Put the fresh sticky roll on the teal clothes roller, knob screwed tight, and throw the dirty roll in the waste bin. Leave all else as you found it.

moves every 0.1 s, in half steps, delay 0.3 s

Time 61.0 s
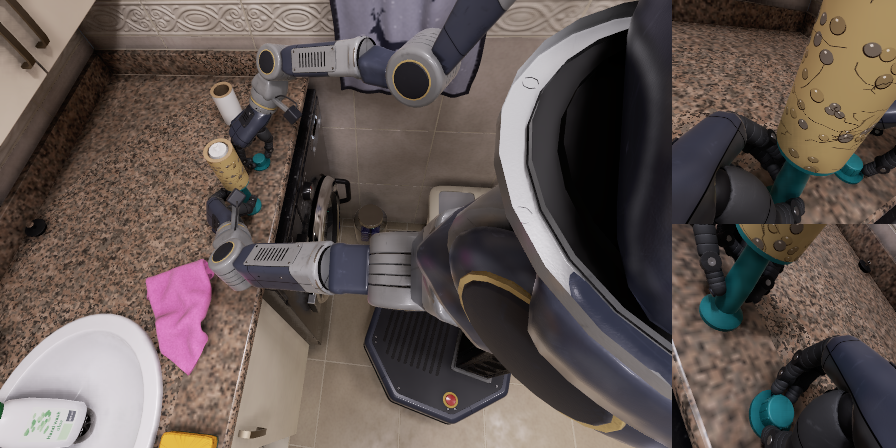C563 R441669382500600500413500450030t515524624i524570625m506570625r490543556l478541551e528599365 L438665352528561574594500465019t515470624i523437625m507435625r490457556l478458551e516603286

R506444484484528500500r500499503l501499505
R506452484484530500500r500498503
R506456484484530500500m500501500r500498503
R506456482484530500500r500499503l500500502
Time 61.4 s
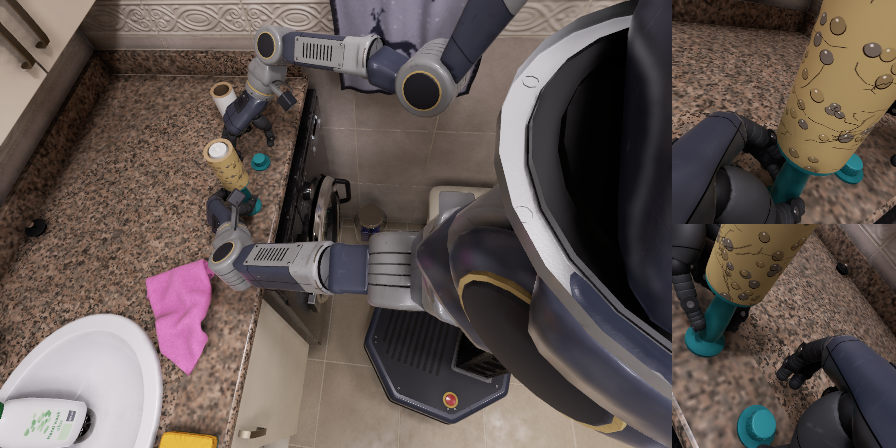C563 R442657380499600493407497463068t515506624i524589625m506589625r490541561l479539556e533601360 L438665352528561574594500465019t515470624i523437625m507435625r490457556l478458551e516603286

R506458482484530502500
R506458482482530502500r500501502
R506456482482532500500
R506456482484532500500
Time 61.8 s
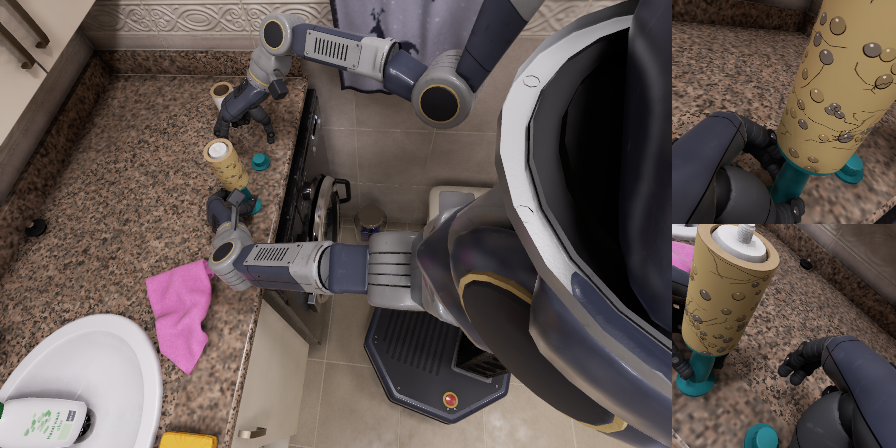C563 R443647376496598481401493486072t515504624i524590625m506590625r490539564l479539559e539603357 L438665352528561574594500465019t515470624i523437625m507435625r490457556l478458551e516603286

R506458484484530500500
R506458484484530500500
R506458482484530500500
R506458480482530502500
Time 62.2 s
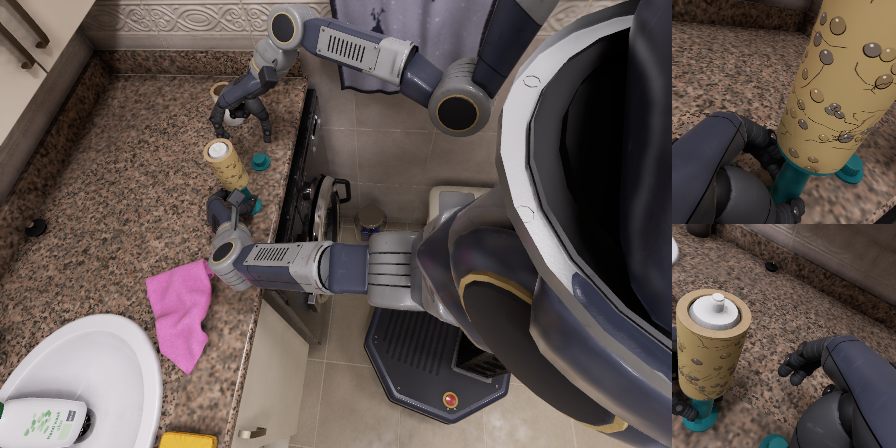C563 R444638372490595470401493511072t515504624i524590625m506590625r490540566l479539559e544605355 L438665352528561574594500465019t515470624i523437625m507435625r490457556l478458551e516603286

R508458480482532502500
R507460478484532500500
R499470468484528500500 Lt501472489
R489484458486524500500
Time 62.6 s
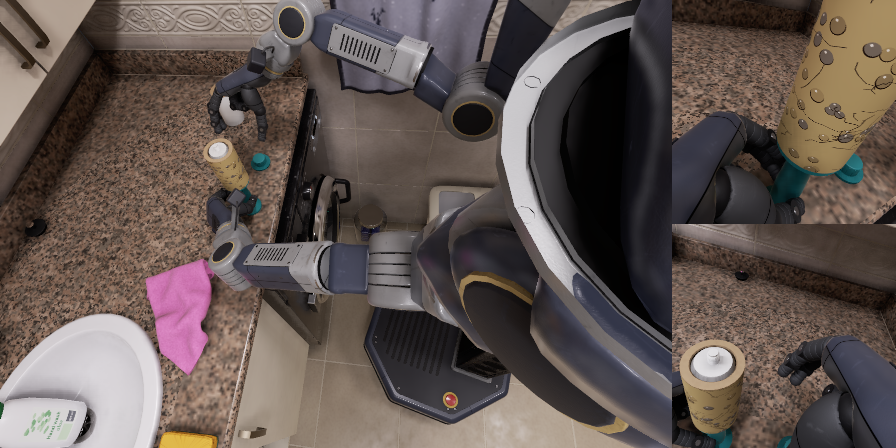C563 R445630368483591463405495532072t515504624i524590625m506590625r490540566l479539559e548606354 L438665352528561574594500465019t515470624i523437625m507435625r490457556l478458551e516603286

R481504454492516500500
R475520453
R477524459
R483520470
